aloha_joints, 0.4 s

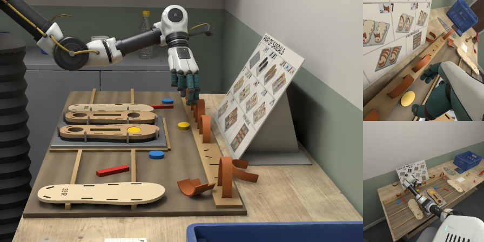R joints 40 14 67 -25 -105 80, 525 -445 105, 0 5 -100, -11 -99 -5, 56, tips 15 12 124, 24 82 125, 7 82 125, -10 40 66, -21 39 60. Torso joints 444. Base. Camera -162 -1938 525, 39 87 -29, 91 -40 3
[0.701, 0.244, 1.164, -0.429, -1.826, 1.398, 0.58, 0.015, 0.012, 0.124, 0.024, 0.082, 0.125, 0.007, 0.082, 0.125, -0.010, 0.040, 0.066, -0.021, 0.039, 0.060, 0.444, 0.000, 0.000, 0.000]

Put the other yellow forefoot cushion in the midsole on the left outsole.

[0.779, 0.206, 0.965, -0.489, -1.890, 1.706, 0.58, 0.015, 0.011, 0.124, 0.024, 0.082, 0.125, 0.006, 0.083, 0.125, -0.011, 0.040, 0.066, -0.021, 0.039, 0.059, 0.444, 0.000, 0.000, 0.000]
